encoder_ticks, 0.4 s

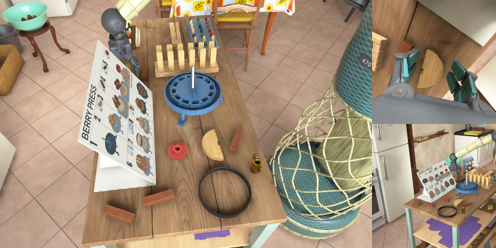R joints 111 41 36 71 -59 -61 -76, 888 -474 47, 1 -1 -100, 100 1 1, 76. Torso joints 646. Base. Camera 908 414 726, -19 -61 -77, -95 32 -1
3313,2510,2462,2851,1378,1357,1178,76,646,0,0,2048

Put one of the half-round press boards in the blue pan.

3300,2505,2462,2842,1381,1366,1175,76,646,0,0,2048
